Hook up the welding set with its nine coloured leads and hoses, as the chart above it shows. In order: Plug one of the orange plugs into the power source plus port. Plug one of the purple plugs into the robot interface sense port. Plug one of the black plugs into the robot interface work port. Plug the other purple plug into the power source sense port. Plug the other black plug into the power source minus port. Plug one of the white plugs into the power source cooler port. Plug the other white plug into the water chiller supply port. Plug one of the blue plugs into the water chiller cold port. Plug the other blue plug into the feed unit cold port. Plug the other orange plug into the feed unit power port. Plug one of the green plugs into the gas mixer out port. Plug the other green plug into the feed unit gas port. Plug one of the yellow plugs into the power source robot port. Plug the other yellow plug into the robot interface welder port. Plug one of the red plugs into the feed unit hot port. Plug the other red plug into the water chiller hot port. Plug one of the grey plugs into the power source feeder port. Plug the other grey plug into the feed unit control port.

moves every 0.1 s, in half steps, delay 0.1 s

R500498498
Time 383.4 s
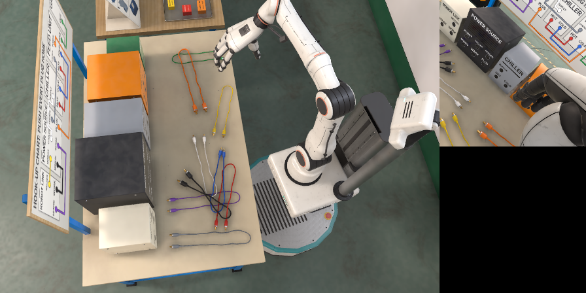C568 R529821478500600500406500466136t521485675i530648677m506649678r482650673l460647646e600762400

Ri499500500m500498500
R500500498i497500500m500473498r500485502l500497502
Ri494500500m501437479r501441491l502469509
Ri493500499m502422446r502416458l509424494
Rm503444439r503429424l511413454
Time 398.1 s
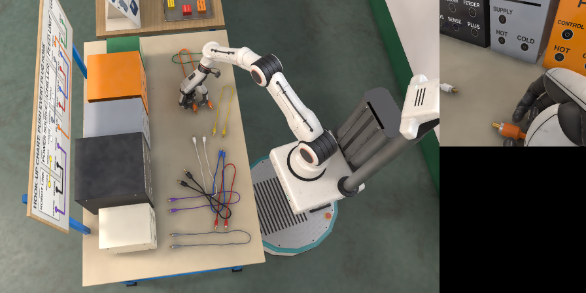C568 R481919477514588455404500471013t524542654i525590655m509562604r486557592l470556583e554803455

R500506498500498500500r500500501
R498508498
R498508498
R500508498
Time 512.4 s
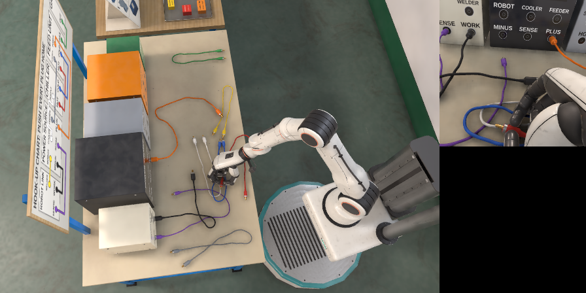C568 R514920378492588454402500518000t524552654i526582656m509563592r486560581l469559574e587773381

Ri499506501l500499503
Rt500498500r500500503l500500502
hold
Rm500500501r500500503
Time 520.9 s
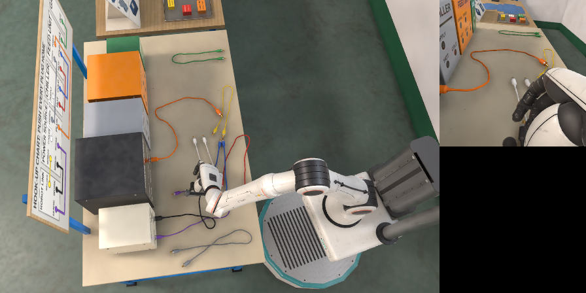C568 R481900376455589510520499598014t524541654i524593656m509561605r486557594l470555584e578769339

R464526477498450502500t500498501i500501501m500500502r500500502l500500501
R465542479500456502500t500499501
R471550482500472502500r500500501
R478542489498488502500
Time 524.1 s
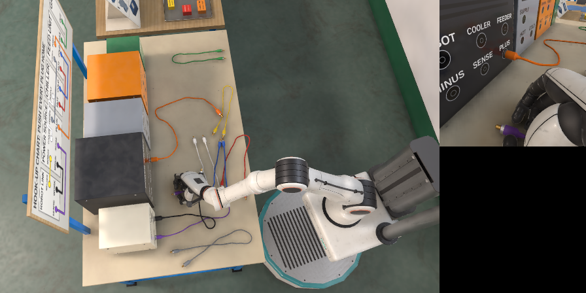C568 R463921366449584482466500594007t525546655i525588656m509561605r486557594l470556584e566783345

Ri501496500
Rt500502500
Rt500502500i501495500
R502496500t500503500i500495500
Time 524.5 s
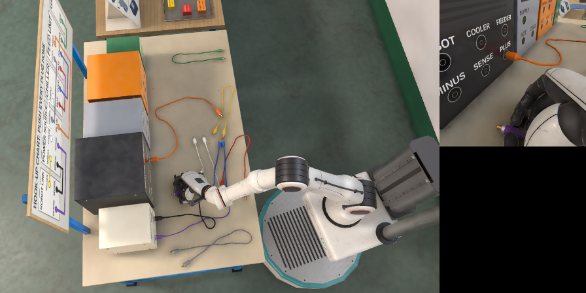C568 R463921366447582480465500594003t525549655i526584657m509561605r486557594l470556584e566783346

Rt500504500i500495500
Rt500504500i500495500
Rt501504498i501495497m500500499r500500499
Rt501510494i502490493m500500496r500500496l501500497
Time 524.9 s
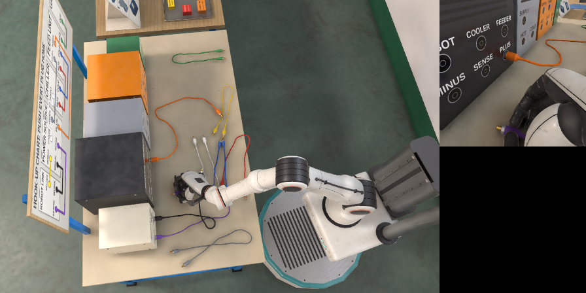C568 R463920366447582480465500594000t524550655i526581658m509561605r486557594l470556584e566782346

Rt502516491i503485490m500499495
Rm500500495r500500496l501501496
R502496500t502517491i503484491m500500495r500500496l501501496
R502492500m500500495r500500496
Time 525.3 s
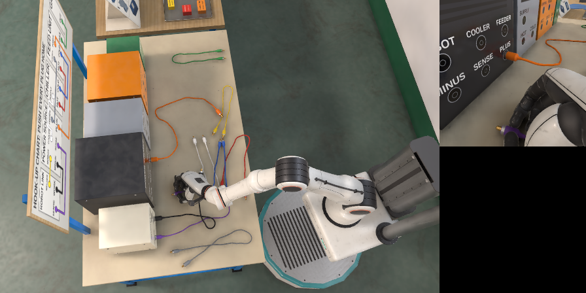C568 R463920366447582480465500594000t524550655i526580657m509561600r486557589l470556580e566782346

R502484500m500500496r500501496l500501497
R502474500m500500496r500501496l500501497
R502466500m500500496r500501496l500501497
R502460500m500500496r500501496l500501497
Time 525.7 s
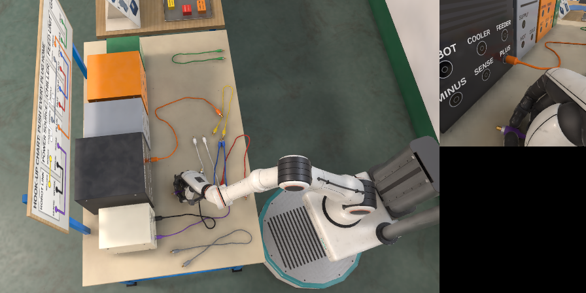C568 R463917366447582481465500594000t524550655i526580657m509561594r486558584l470558576e567780346

R502464500
R502480500m500502498r499501497l500501498
hold
Rm500502498r499502498
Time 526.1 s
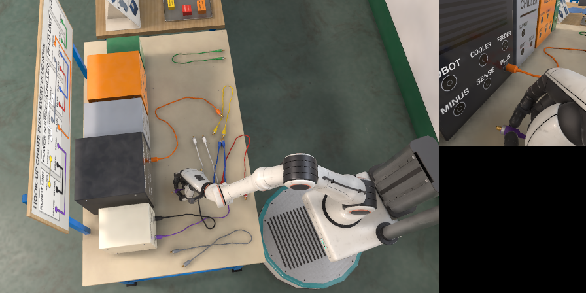C568 R463911366447582480465500594000t524550655i526580657m509562590r486559581l469559573e571776345

hold
R502486502500502500500
R502462509500504498500
R502446523503510495500
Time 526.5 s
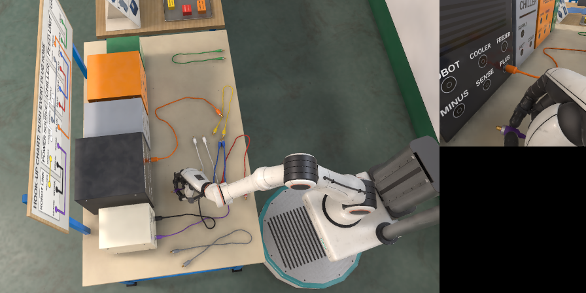C568 R463909366447583481466500594001t524550655i526580657m509564589r486560579l469559573e571776345

R498450549504518491500
R489472563502522488500
R465510562502522488500
R447540549504520489500
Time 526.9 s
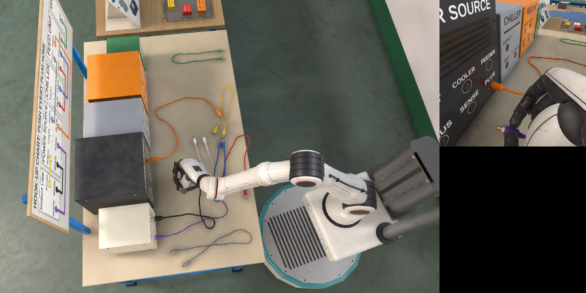C568 R461901378450586489479500598001t524550655i526580657m509564589r486560579l469559573e575772347

R444542528504512493500
R452524507
R473508501502502500500
hold
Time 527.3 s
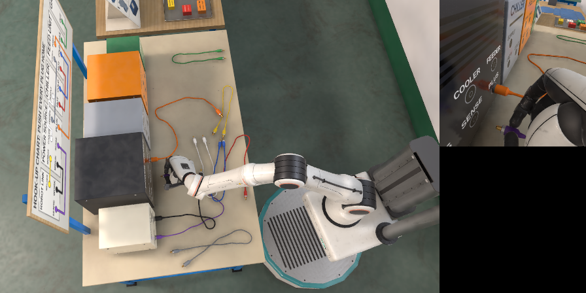C568 R450909383454588493486500599001t524550655i526580657m509564589r486560579l469559573e565784348

hold
R502498498
hold
hold
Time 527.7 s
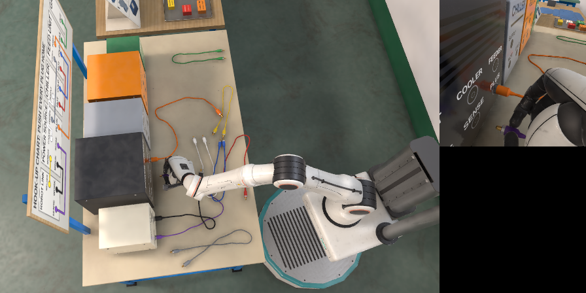C568 R449909383453588494486499599001t524550655i526580657m509564589r486560579l469559573e564785348

hold
R502498498
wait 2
R498498500500500502500
R482500500498496510500
R465504499496492518500
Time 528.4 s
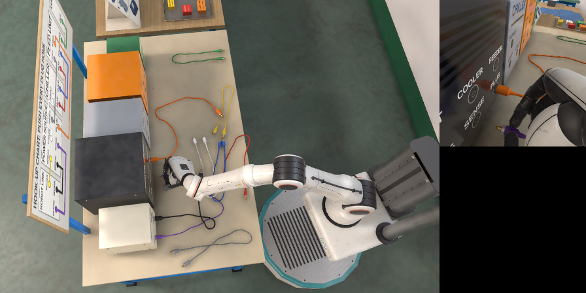C568 R449909383453588494486499599001t524550655i526580657m509564589r486560579l469559573e564785348

R464504499495494513500
R472500496
R478494496
R485496495
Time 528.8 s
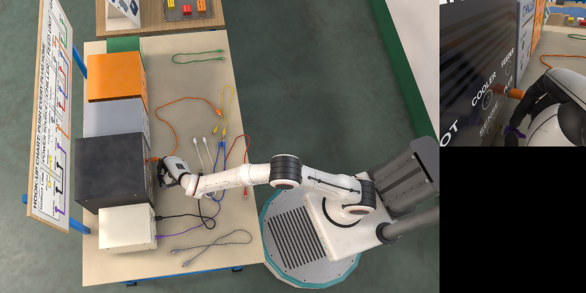C568 R442910383447584490483500598001t524550655i526580657m509564589r486560579l469559573e562789349

R493498496
hold
hold
R498496498t503520489i503482490r500501500
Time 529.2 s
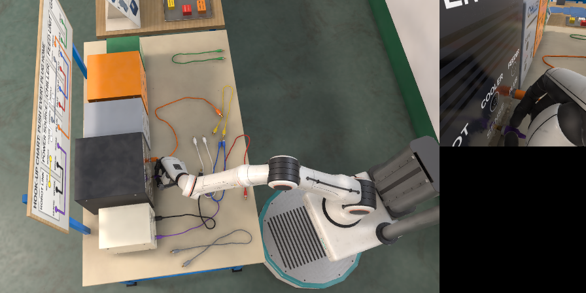C568 R439910382446584490483500598001t524550655i526580657m509564589r486560579l469559573e561790349

R495496497t504521489
R491496494t503520489i500481489
R490496490t504519490i491484490
R493498495t503513494i495490495
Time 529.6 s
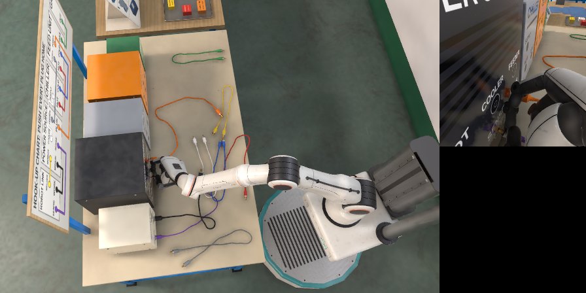C568 R438909382446584490483501598000t524559651i534571653m509564589r486560580l469559573e561791349

R495496497i499487493
R504496501t501499504i495502504m499498517r500497514l501496512
Rt502497502i495503502
Rt504506498i500494497m500499510r500498509l501498507
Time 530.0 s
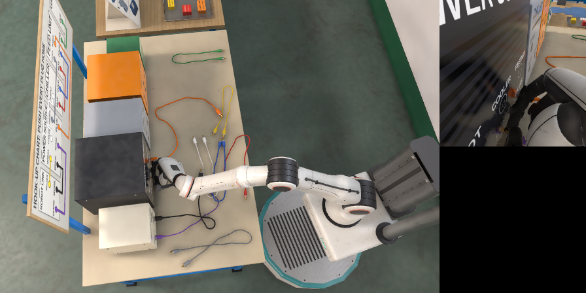C568 R437909381446584490483500598000t522559652i528573655m509563592r486559582l469558575e560792348

Rt505515492i503485491m500501497r500501497l501501497
Rt504519490i504481489m500500495r500500496l501501496
Rm500500495r500500496l501501496
R502494500m500500496r500501496l501501497
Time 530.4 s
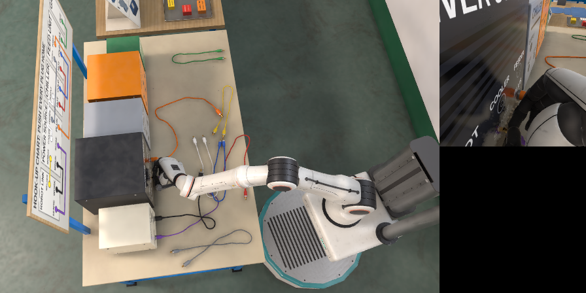C568 R437909381446584490483500598000t523559653i527573656m509562600r486558589l470556580e560792349

R502492500r500500497l500500498
R504492499t503510494i502492493m500499500r499500500l501500500
R506494499t502495499i499507498m500500503r500498504l500499502
Rt501484503i498517500m500501506r500499506l500500505
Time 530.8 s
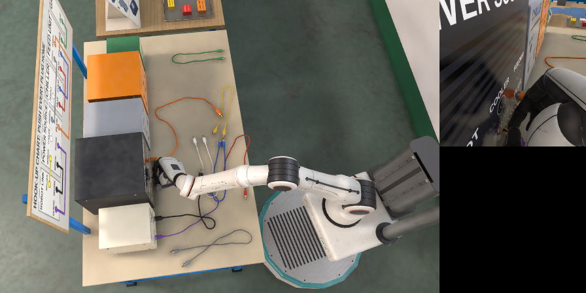C568 R437908381446584490483500598000t523559653i527573656m509562596r486558586l470557578e561791349

R506494501t501482505i498518502m500501506r500500506
R510492502t500487502m500500503r500501504l500500504
R514490503i499505501m499500503
R512494500m500500503r500500501
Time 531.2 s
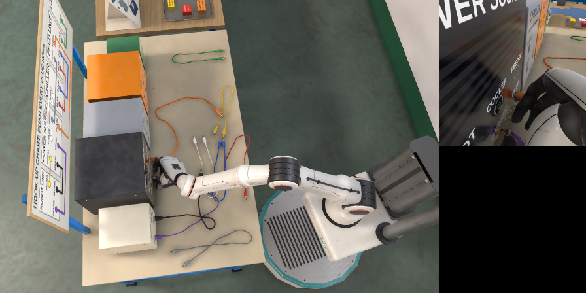C568 R438908382446584490483500598013t524542656i525591656m509562603r486557593l470557583e561790349

Rl501499501
Rm500500501
hold
R502498500500500502500
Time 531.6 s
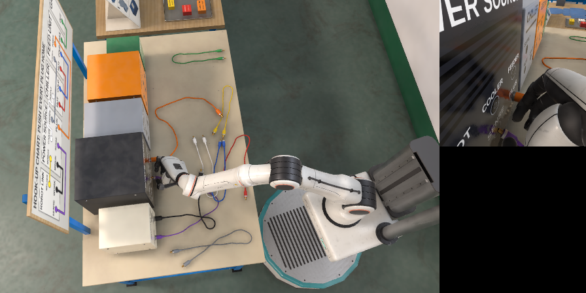C568 R440907382446584490483500598015t524541655i524592657m509562605r486557594l470555584e562788349

R502502500498504512500
R504508501498506522500
R505514497497506526500
R503514496497506526500
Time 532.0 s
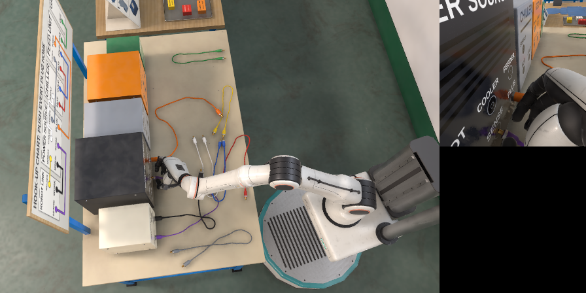C568 R439908382438578491485500599015t524541655i524592657m509562605r486557594l470555584e562789349

R503512496496506528500
R503512496497506526500
R502516498497504516500
R500516498
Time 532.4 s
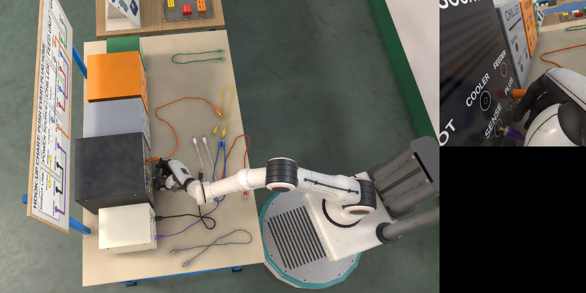C568 R439911381425565492490500599015t524541655i524592657m509562605r486557594l470555584e560793348

R502514500500500502500
R502514500
R502508500
hold
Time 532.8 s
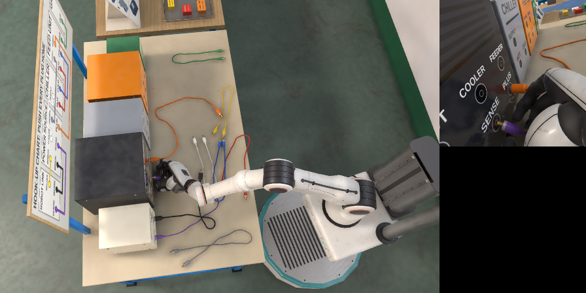C568 R439915381424564492490500599015t524541655i524592657m509562605r486557594l470555584e558796348

hold
R504492503
R505488505t500503500i500497500
Rt500505500i501495500
hold
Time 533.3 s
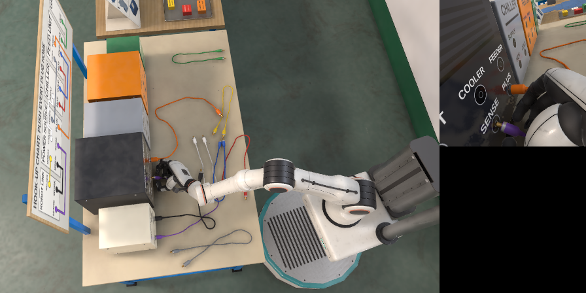C568 R439914382424564492490500599014t524541655i524592657m509562605r486557594l470555584e558795349

Rt500503500i501495500
Rt500502500i500495500
hold
Rt500502500
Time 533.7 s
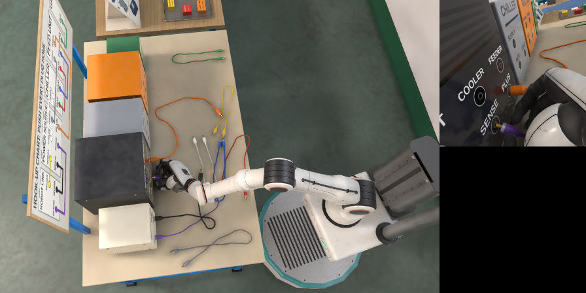C568 R439914382424564492490500599007t525546655i525587657m509562605r486557594l470555584e558795349

Rt500499500
Rt500502499i501496498m500500499r500500499l500500499
Rt500501500i500499500m500500501r500500501l500500501
Rt500502499i500498499m500501500r500500499l500501500
Rt500505498i500496498m500500497r500501497l500501497
